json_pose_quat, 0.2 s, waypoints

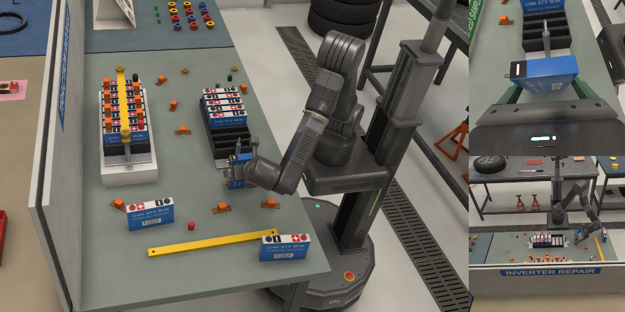R 444 165 60, -1 -71 -71, -100 1 0, 99. Base. Camera 765 1121 1067, -21 -70 -68, -97 21 8
{"arm": {"position": [0.444, 0.165, 0.060], "rotation": [0.272, 0.651, -0.655, 0.270], "gripper": 0.099}, "base": [0.000, 0.000, 0.000]}

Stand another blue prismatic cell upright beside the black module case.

{"arm": {"position": [0.449, 0.185, 0.080], "rotation": [0.272, 0.650, -0.657, 0.269]}}
